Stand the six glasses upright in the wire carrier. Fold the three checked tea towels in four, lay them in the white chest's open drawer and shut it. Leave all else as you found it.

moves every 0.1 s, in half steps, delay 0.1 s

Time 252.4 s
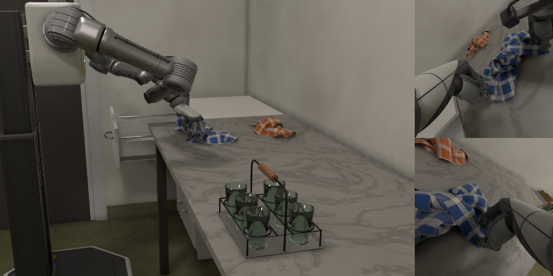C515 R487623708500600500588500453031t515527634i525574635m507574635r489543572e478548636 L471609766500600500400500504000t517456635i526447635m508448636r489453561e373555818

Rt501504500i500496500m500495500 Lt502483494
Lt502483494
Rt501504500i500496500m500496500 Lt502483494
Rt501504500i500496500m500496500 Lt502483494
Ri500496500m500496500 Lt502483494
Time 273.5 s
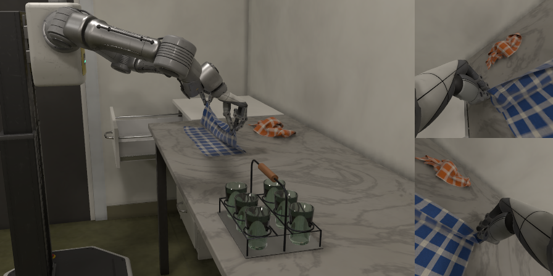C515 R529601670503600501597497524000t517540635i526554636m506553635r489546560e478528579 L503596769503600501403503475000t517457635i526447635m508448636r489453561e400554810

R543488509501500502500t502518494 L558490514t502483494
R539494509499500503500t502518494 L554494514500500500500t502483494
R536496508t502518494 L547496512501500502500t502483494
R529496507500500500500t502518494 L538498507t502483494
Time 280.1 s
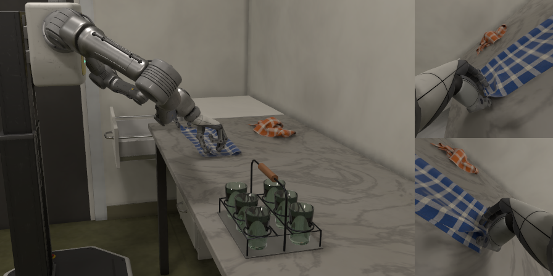C515 R506620661510600502596490525031t515527634i526574635m507574635r489543571e467544570 L475620759515599504404516475030t515472634i526426635m507426635r489457571e375571807

R500484500501500502500e508484503 L497482497499502503500
R500466500500500504500t500501500i500499500e513468501 L494466496498502505500
R503448501497496508500 L497450493498506510500
R507438501496490511500 L503440486498512512500
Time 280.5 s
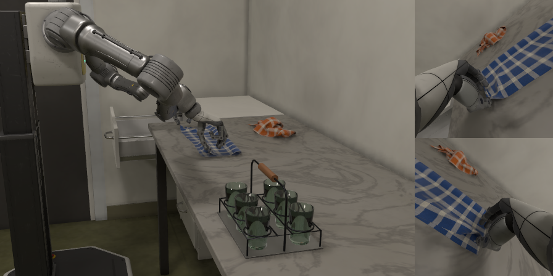C515 R506616661507600502596492525030t515527634i525574635m507574635r489544571e468541569 L475616758512599503404513476030t515472634i525426636m506426635r489457571e376569808

R512434503497480508500 L510436478498520512500e549450522
R515440504499474507500 L515442474500526511500e551446522
R516448506500474504500 L516448476500526509500
R515454504500476504500 L514454477499524507500
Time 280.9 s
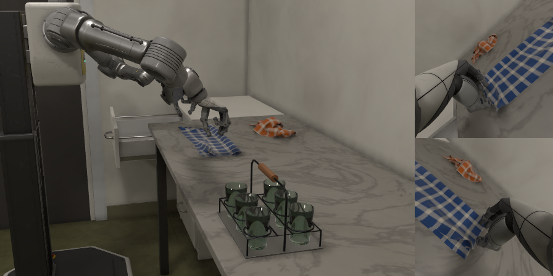C515 R509603662502600500592498539029t515528634i525573635m507574635r489544571e471528567 L477603753505600501400505492030t515472634i525426636m506426635r489457571e384560813

R512462503499480503500 L511462480499520507500
R508470503499484503500 L509470485498516505500
R504484500 L505482491
L501492497500502500500
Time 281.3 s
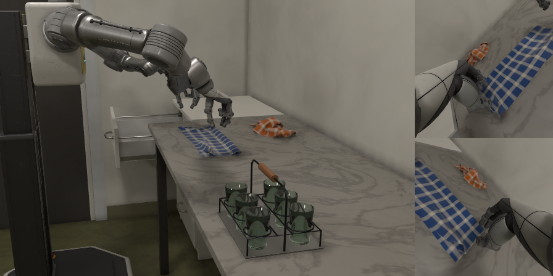C515 R512596663500600499586501552029t515528634i525573635m507574635r489544571e472520566 L480596750500600500400500505030t515472634i525426636m506426635r489457571e391552815

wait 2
L497500499
hold
R498498501500498500500
L499502498
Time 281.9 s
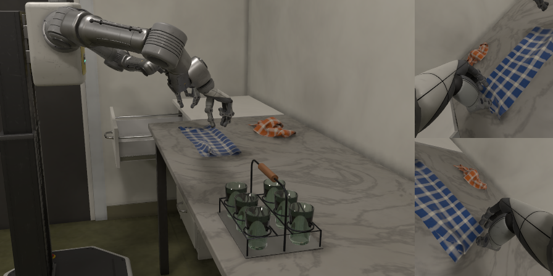C515 R512596663499600500586501552029t515528634i525573635m507574635r489544571e471519566 L480596750500600500400500505030t515472634i525426636m506426635r489457571e392552815

R497498499
hold
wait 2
Lt499503501i500495501m500503498
Lt498514502i498483503m499516487
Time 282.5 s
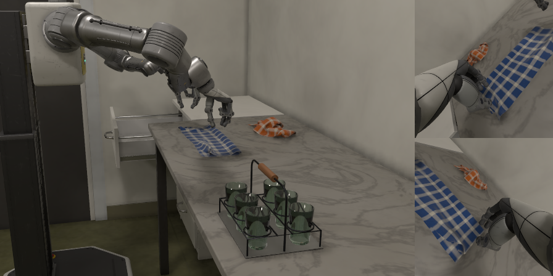C515 R512596663499600500585501552029t515528634i525573635m507574635r489544571e471519566 L480597749500600500400500505030t515472634i525426636m506426635r489457571e392552815

Lt495527501i494471501m499523470
Lt495532498i494470498m500520457
Lt496525497i493479496m501510465
Lt498513497m501503480
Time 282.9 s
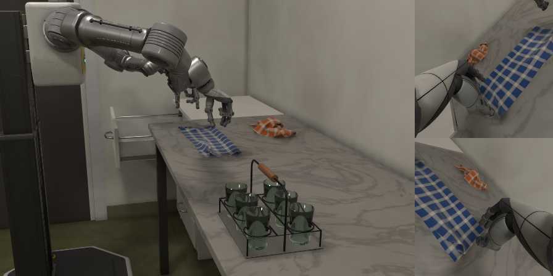C515 R512596663499600500585501552029t515528634i525573635m507574635r489544571e471519566 L480597749500600500400500505057t511497636i520398637m505450604r489457571e392552814

Lm501502492
Lm500501494
L499498498500502500500t501496501i500501501
L503500492500508500500t501492501i500505501
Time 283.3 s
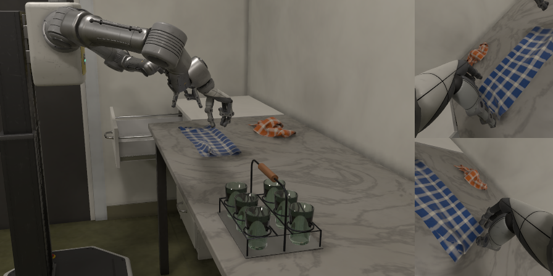C515 R512596663499600500585501552029t515528634i525573635m507574635r489544571e471519566 L480597749500600500400500505072t509510633i516389635m507453583r489457571e392552814

L507502482500516500500t502490501i500508501
L514506472500526500500t502490500i500510500
L519506463500532500500t502490500i500510500
L522506460500534500500t502490500i500510500
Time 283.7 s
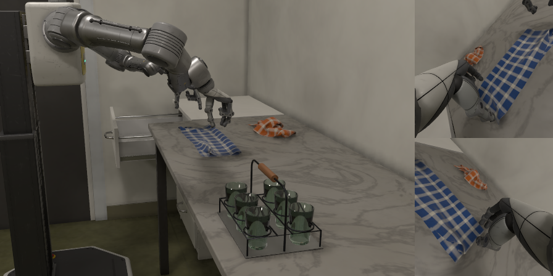C515 R512596663499600499585501552029t515528634i525573635m507574635r489544571e471519566 L482598746500600500401500516058t510499634i516398636m506453581r489457571e394551814

L522506460500534500500t502490500i500510500
L523506462499534498500t502489500i500510500
L520506461499534498500t502490500i500510500
L521506463500534500500t502490500i500510500
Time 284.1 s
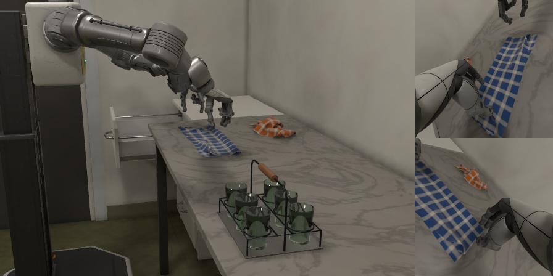C515 R512596663499600499585501552029t515528634i525573635m507574635r489544571e471519566 L487599738500600500409500541038t512487634i516411636m506453581r489457571e402549811

L520506461500534500500t500499500i500503500m500500499
L520506461497534499500t500504500i500502500
L520508461498534501500t500502500i500503500
L521506463500534500500t501497500
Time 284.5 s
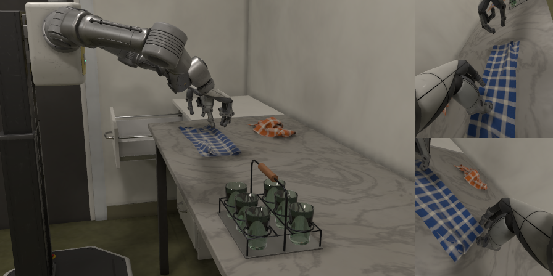C515 R512596663499600499585501552029t515528634i525573635m507574635r489544571e471519566 L492601729500600500422500563030t513481634i517418636m506453580r489457571e410546808

L521508463500534500500m500500501
L521512463499534498500t500498500i500503499e551476471
L520518465499534498500t500493499i500508498m500500499r500500498e549480468
L517526469500534500500t500498500i499500500m500499500r499500500
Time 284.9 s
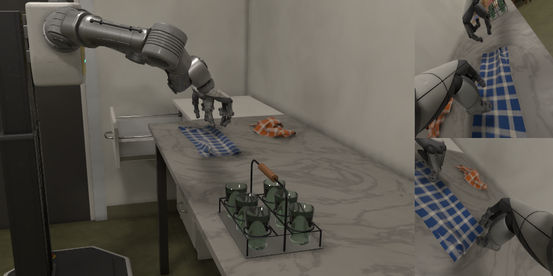C515 R512596663499600499585501552029t515528634i525573635m507574635r489544571e471519566 L497604721500600500440500580025t514479634i517422636m506454580r489457571e420542803

L516534471500534500500r500500501
L512538473500532500500r500500501
L512536477500530500500i500499500
L508530483500524500500
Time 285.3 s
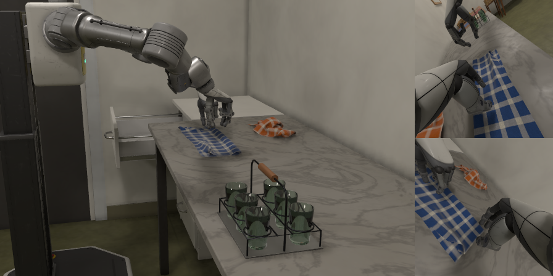C515 R512596663499600499585501552029t515528634i525573635m507574635r489544571e471519566 L501611715500600500462500593023t514477634i516422636m506453580r489457572e429541795

L507522486499518498500
L501510493
hold
L497498503500500500500
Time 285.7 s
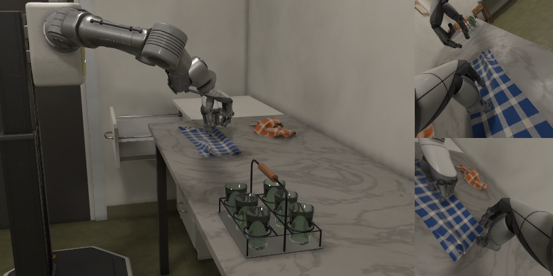C515 R512596663499600500585501552029t515528634i525573635m507574635r489544571e471519566 L503616712500600500475500597024t514477634i516421635m506453580r489457571e433543790

hold
L498498501
hold
hold
hold
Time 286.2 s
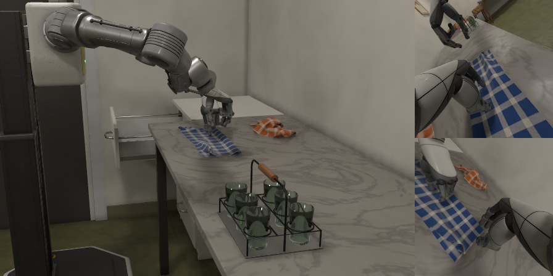C515 R512596663499600500585501552029t515528634i525573635m507574635r489544571e471519566 L503616712500600500475500597024t514477634i516421635m506453580r489457571e433543790

L496496502
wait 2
L498498501
hold
L498502501
L499512503
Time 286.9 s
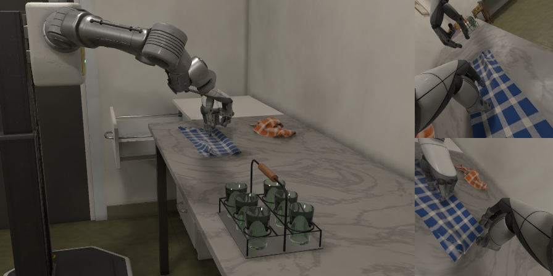C515 R512596663499600500585501552029t515528634i525573635m507574635r489544571e471519566 L503616712500600500475500597024t514477634i516421635m506453580r489457571e433543790

L499522503
L497524503
L496520502
hold
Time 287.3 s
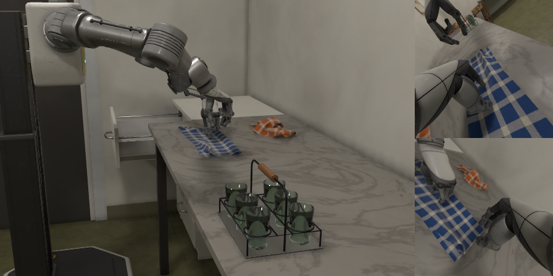C515 R512596663499600500585501552029t515528634i525573635m507574635r489544571e471519566 L503620712500600500475500597024t514477634i516421635m506453580r489457571e433545789

hold
L498498501
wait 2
L498500501
L498502501
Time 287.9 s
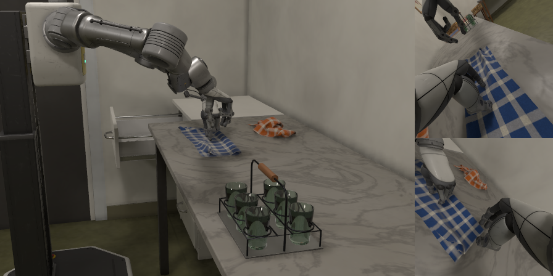C515 R512596663499600500585501552029t515528634i525573635m507574635r489544571e471519566 L503622713500600500475500597024t514477634i516421635m506453580r489457571e432546788

hold
L496500500
L496500502
L498502501
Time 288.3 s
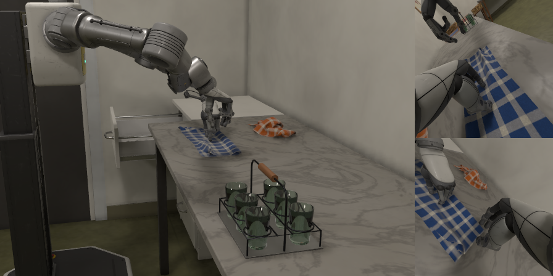C515 R512596663499600500585501552029t515528634i525573635m507574635r489544571e471519566 L503622713500600500475500597024t514477634i516421635m506453580r489457571e432546788

hold
L497500499
L498502501
hold
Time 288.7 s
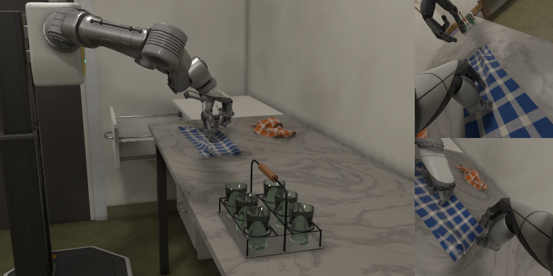C515 R512596663499600500585501552029t515528634i525573635m507574635r489544571e471519566 L503623713500600500475500597024t514477634i516421635m506453580r489457571e432546788

hold
L496502502
L496504502502500499500
Lt501497500i500503500
Lt501495500i500505500
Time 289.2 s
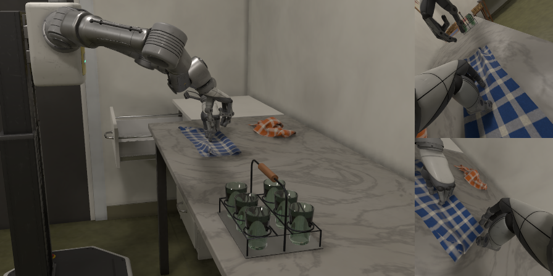C515 R512596663499600500585501552029t515528634i525573635m507574635r489544571e471519566 L503623713500600500475500597024t514477634i516422635m506453580r489457571e432547788

L498502501500500500500
Lt501496500i500505500
Lt501496500i500505500
Li500505500
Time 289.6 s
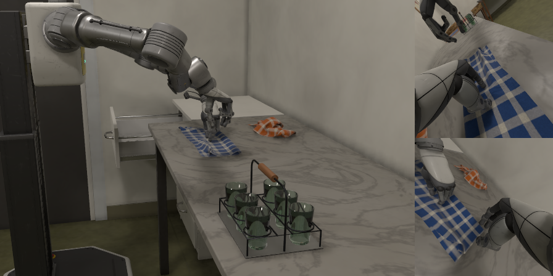C515 R512596662499600500585501552029t515528634i525573635m507574635r489544571e471519566 L503623712500600500475500597018t515473634i516425635m506453580r489457571e432547788

Lt501496500i500506500
Lt501496500i500506500
Li500506500
Lt501496500i501507500
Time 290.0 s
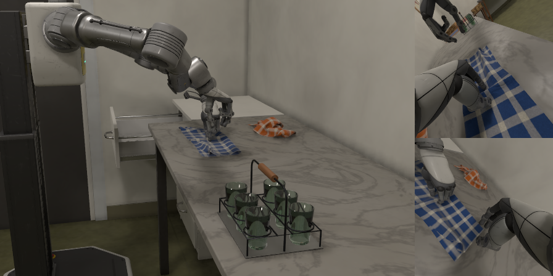C515 R512596662499600500585501552029t515528634i525573635m507574635r489544571e471519566 L503623712500600500475500597011t515468634i516429636m506453580r489457571e432547788

Lt501496500i501507499
Li501507499
Lt501496500i501506500
Lt500496500i500504500
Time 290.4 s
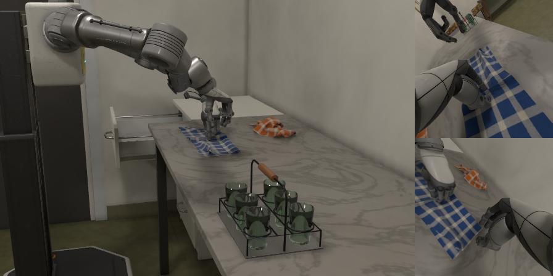C515 R512596662499600500585501552029t515528634i525573635m507574635r489544571e471519566 L503623712500600500475500597003t516464634i517437635m506453580r489457571e432547788

Lt500496500i500505500
Lt501496500i501506499
Lt501495500
Lt501494500i501506499
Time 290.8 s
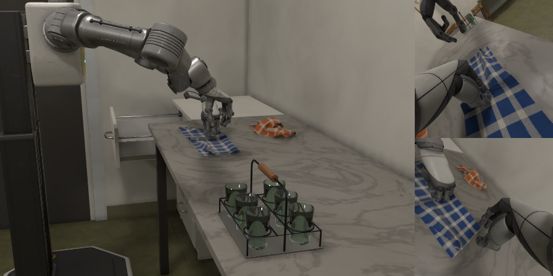C515 R512596662499600500585501552029t515528634i525573635m507574635r489544571e471519566 L503623712500600500475500597000t517461635i518442636m506453580r489457571e432547788

Lt501493500
L496502502t501498499
Lt501492498i501506499
Lt502487496i502510497m500500498r500500498
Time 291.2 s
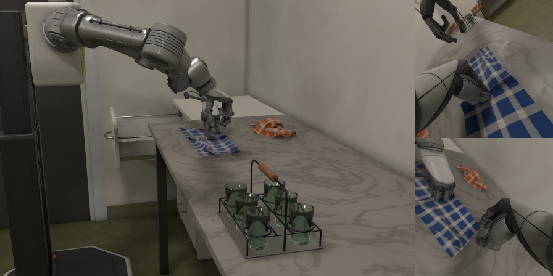C515 R512596663499600500585501552029t515528634i525573635m507574635r489544571e471519566 L503623712500600500475500597000t517460636i518443636m506453580r489457571e432546788

Lt502483495i502514495m500500496r500500497
Lt502483495r500500497
Lt502483495m500500497r500500497
Lt502483495m500500497r500500497
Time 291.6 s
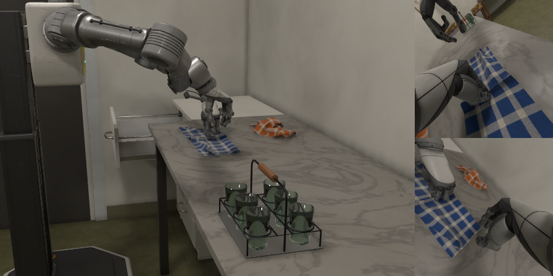C515 R512596663499600500585501552029t515528634i525573635m507574635r489544571e471519566 L503623712500600500475500597000t517460636i518443636m506453577r489457569e432546788

Lt502483495m500500497r500500497
Lt502483495m500500497r500500497
Lt502483495m500500497r500499497
Lt502483494m501500497r500499497
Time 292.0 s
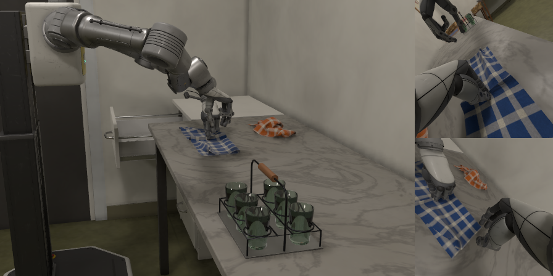C515 R512596663499600500585501552029t515528634i525573635m507574635r489544571e471519566 L503623713500600500475500597000t517459636i518443636m506452573r489457565e432546788

Lt502483494m501500497r500499497
L496498502t502481493i503517493m500500497r500499498
L496488502t502480493m500499498
L498474501t502480493i503518493m500499498r500498499
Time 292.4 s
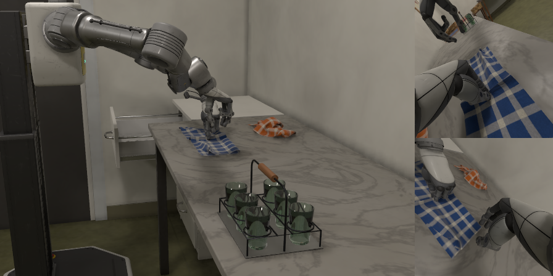C515 R512596663499600500585501552029t515528634i525573635m507574635r489544571e471519566 L503623713500600500475500597000t517459636i518443636m507452569r489455561e432546788

L498460501t502481493
L496456500t502481493
L496454500t502481493
L498454501t502481493
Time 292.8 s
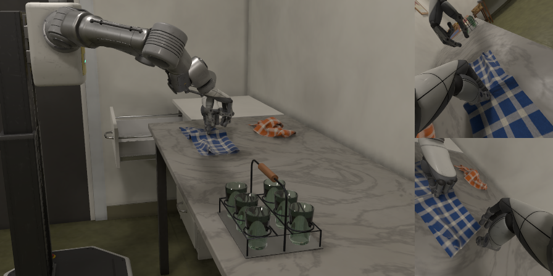C515 R512596663499600500585501552029t515528634i525573635m507574635r489544571e471519566 L503616713500600500475500597000t517459635i518443636m507451567r489453560e432543790

R498498501 L498452501t502481493
L498454501t502481493
L498456501t502481493
L498456501t502481493
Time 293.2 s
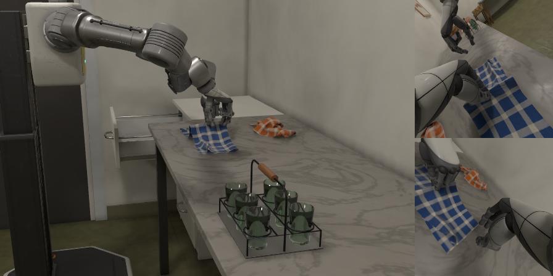C515 R512596663499600500585501552029t515528634i525573635m507574635r489544571e471519566 L503606713500600500475500597000t517459635i518443636m507451567r489453560e433538792

L497458499t502481493
L498466501t502480493
L496474502t502480493e505480502
L496480502t502480493
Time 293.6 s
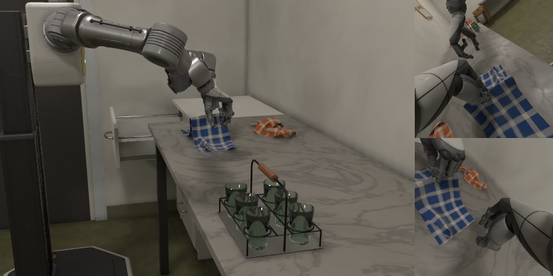C515 R512596663499600500585501552029t515528634i525573635m507574635r489544571e471519566 L503598713500600500475500597000t517459635i518443636m507451567r489453560e433534794

Lt502480493
Lt502480493
Lt502480493
Lt502481493
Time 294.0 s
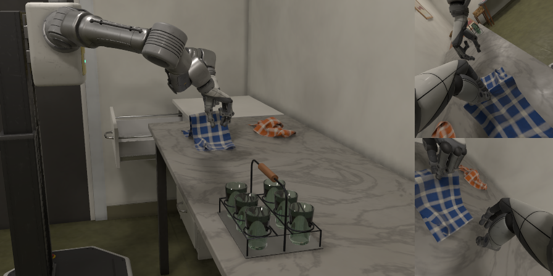C515 R512596663499600500585501552029t515528634i525573635m507574635r489544571e471519566 L503596713500600500475500597000t517459635i518443636m507451567r489453560e434532794

Lt502481493
Lt502480493
Lt502480493
Lt502480493
L498496501t502480493
L498486501t502480493
L498474501t502480493
L496458502t502480493
L496448502t502480493
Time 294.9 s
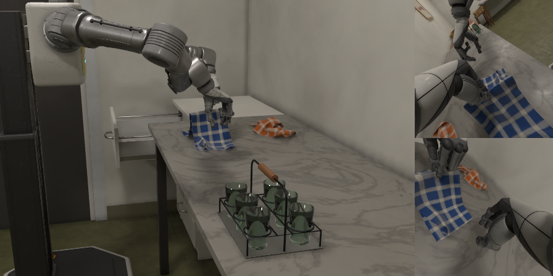C515 R512596663499600500585501552029t515528634i525573635m507574635r489544571e471519566 L503593713500600500475500597000t517459635i518443636m507451567r489453560e434530795

L496444502t502480493
L497444503t502480493
L497442503499500503500t502480493
L498442501t502480493
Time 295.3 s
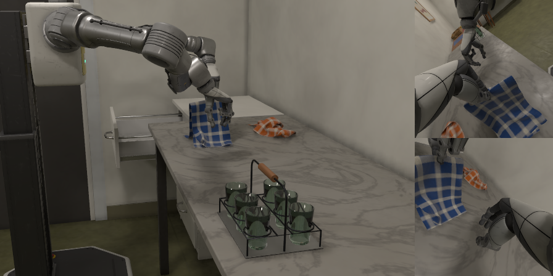C515 R512596663499600500585501552029t515528634i525573635m507574635r489544571e471519566 L503582713500600500475500597000t517459635i518443636m507451567r489453560e434525796

L498442501t502480493
L497444503t502480493
L497446503t502480493e504468500
L496452502t502480493
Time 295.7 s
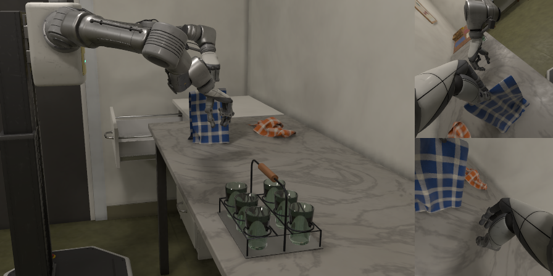C515 R512596663499600500585501552029t515528634i525573635m507574635r489544571e471519566 L503570713499600500475500597000t517459635i518443636m507451567r489453560e434519797

L496460502t502480493
L498470501t502480493
L498482501t502480493
Lt502480493
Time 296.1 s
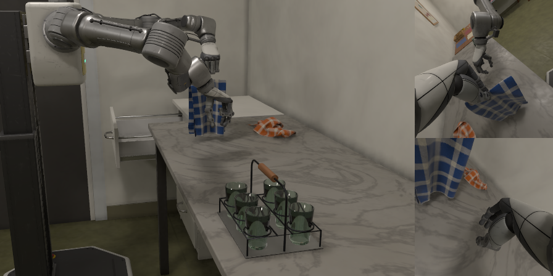C515 R512596663499600500585501552029t515528634i525573635m507574635r489544571e471519566 L503563714499600500475500597000t517459635i518443636m507451567r489453560e434513798

L498496501t502480493
Lt502480493
Lt502480493
Lt502480493
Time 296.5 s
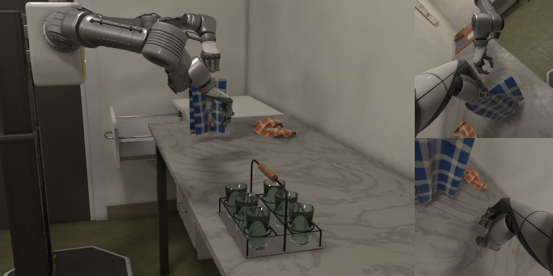C515 R512596663499600500585501552029t515528634i525573635m507574635r489544571e471519566 L503561714499600500475500597000t517459635i518443636m507451567r489453560e435513798

Lt502480493
Lt502480493
Lt502480493
Lt502480493
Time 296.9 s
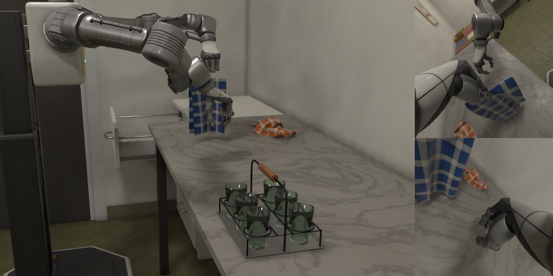C515 R512596663499600500585501552029t515528634i525573635m507574635r489544571e471519566 L503561714499600500475500597000t517459635i518443636m507451567r489453560e435513798

Lt502480493
Lt502480493
Lt502480493
Lt502480493
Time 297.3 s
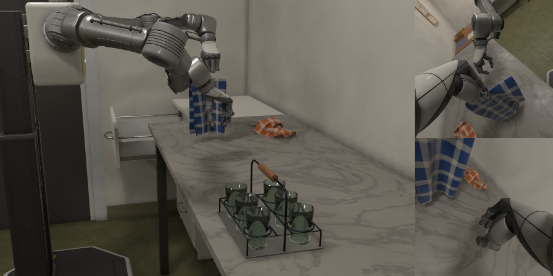C515 R512596663499600500585501552029t515528634i525573635m507574635r489544571e471519566 L503561714499600500475500597000t517459635i518443636m507451567r489453560e435513798

Lt502480493
Lt502480493
Lt502480493
Lt502480493
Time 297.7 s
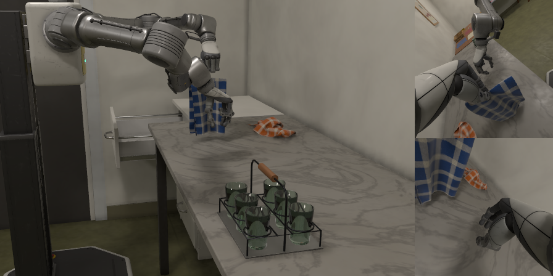C515 R512596663499600500585501552029t515528634i525573635m507574635r489544571e471519566 L503561714499600500475500597000t517459635i518443636m507451567r489453560e435513798

Lt502480493
Lt502480493
Lt502480493
Lt502480493
Lt502480493
Lt502480493
Lt502480493 B500503500
Lt502480493 B499511500
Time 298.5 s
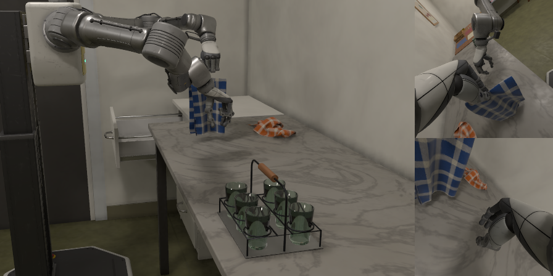C515 R512596663499600500585501552029t515528634i525573635m507574635r489544571e471519566 L503561714499600500475500597000t517459635i518443636m507451567r489453560e435513798

Lt502480493 B498522501
Lt502480493 B497534501
Lt502480493 B496545501
Lt502480493 B495554501
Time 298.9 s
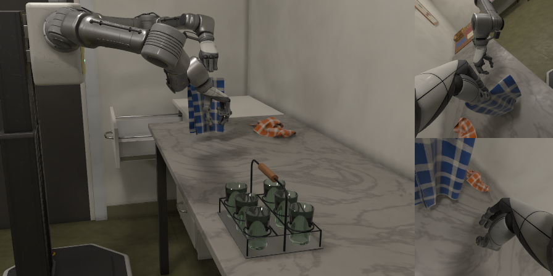C515 R509597670499600500585501552029t515528634i525573635m507574635r489544571e469519574 L500561721499600500475500597000t517459635i518443636m507451567r489453560e431513806

Lt502480493 B495561502
Lt502480493 B495565502
L497498499t502480493 B495567502
Lt502480493 B494566502
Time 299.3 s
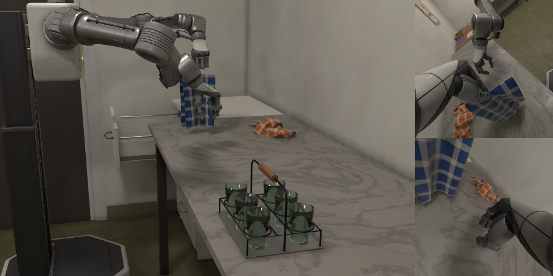C515 R501596695499600500585501553029t515528634i525573635m507574635r489544571e461519599 L491561746499600500474500597000t517459635i518443636m507451567r489453560e422513830

Lt502480493 B494563502
Lt502480493 B495558502
Lt502480493 B496551502
Lt502480493 B496543502
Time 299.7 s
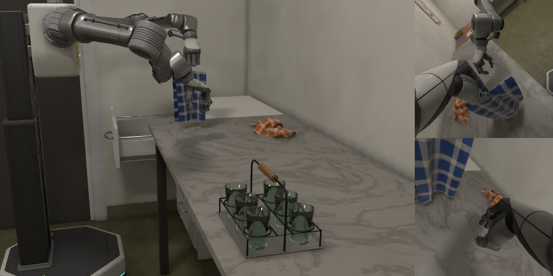C515 R491596722499600499585501553029t515528634i525573635m507574635r489544571e452519624 L482561773499600500474500596000t517459635i518443636m507451567r489453560e413513856

Lt502480493 B497532501
Lt502480493 B498520501
Lt502480493 B499509500
Lt502480493
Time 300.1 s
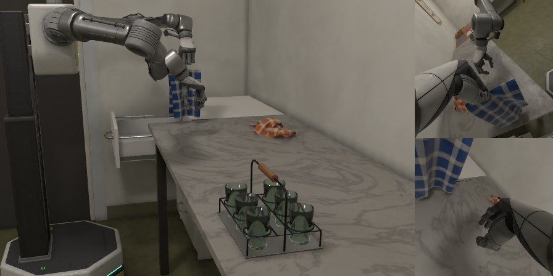C515 R486596737500600499584501554029t515528634i525573635m507574635r489544571e448519638 L477561788499600499473501596000t517459635i518443636m507451567r489453560e407513870

Lt502480493
Lt502480493
Lt502480493
Lt502480493
